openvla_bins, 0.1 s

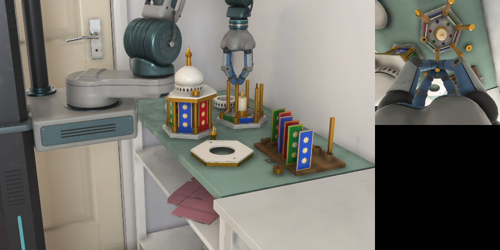R 159 -147 1590, 1 95 32, 58 26 -77, 6, tips 0 -13 156, 12 0 157, 0 12 157, -13 0 157. Base. Camera 1304, -1 -95 -33

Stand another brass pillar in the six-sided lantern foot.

128 129 128 128 128 128 0 128 128 128 128 128 128 128 128 128 128 128 128 128 128 128
